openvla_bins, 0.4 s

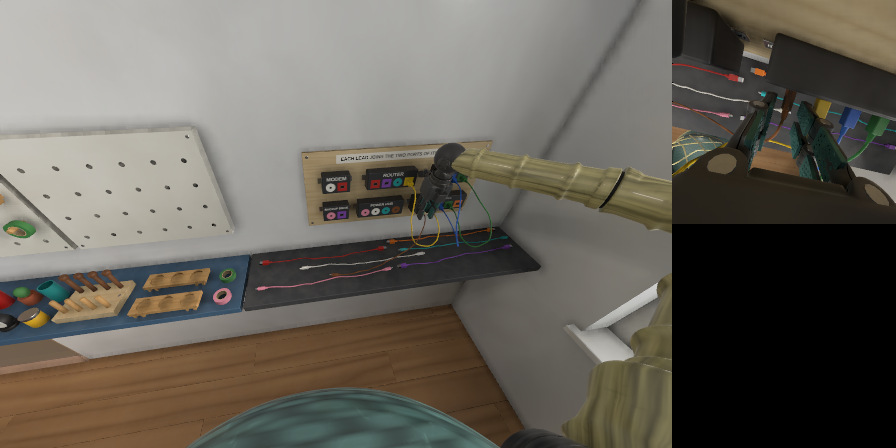R 329 -47 836, -2 63 78, 99 -10 11, 30. Base. Camera 1434, 0 -76 -65

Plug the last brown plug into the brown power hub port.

133 128 87 128 128 128 68 128 128 128
